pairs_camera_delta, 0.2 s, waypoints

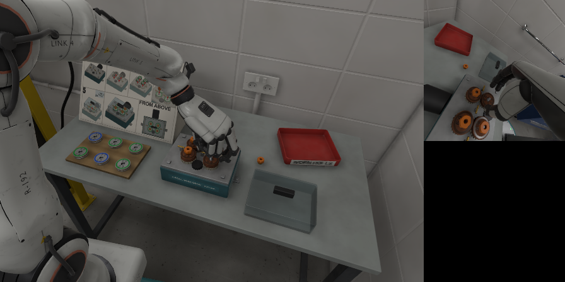R 2 30 791, -3 72 69, 90 31 -29, 54, tips 22 28 177, 34 104 178, 9 104 178, -14 57 93, -30 55 84. Base. Camera 699, 4 -73 -68

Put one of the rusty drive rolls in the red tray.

position x=-5 y=+20 z=+18 rotation rx=-0.8 ry=+1.9 rz=+2.9 grip=-1 thumb thumb_x=+0 thumb_y=+0 thumb_z=+0 ring ring_x=+0 ring_y=+0 ring_z=+0 little little_x=+0 little_y=+0 little_z=+0 | base forward=+0 left=+0 turn_left=+0.0
